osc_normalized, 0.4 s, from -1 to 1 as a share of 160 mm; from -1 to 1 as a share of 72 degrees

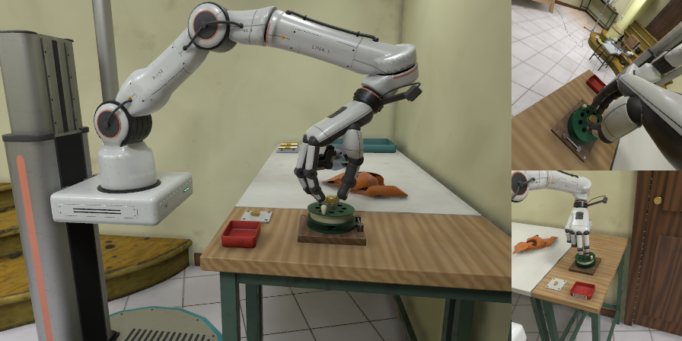R 607 -163 95, 0 -2 -100, -97 -23 0, 29, tips 21 41 176, 33 91 178, 9 91 178, -14 57 93, -30 56 85. Base. Camera 564 -911 310, -15 96 -22, 99 15 -2

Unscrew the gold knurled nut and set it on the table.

[0.001, 0.000, -0.002, -0.001, 0.000, -0.161, 0.58, 0.000, 0.000, 0.000, 0.000, 0.000, 0.000, 0.000, 0.000, 0.000, 0.000, 0.000, 0.000, 0.000, 0.000, 0.000, 0.000, 0.000, 0.000]
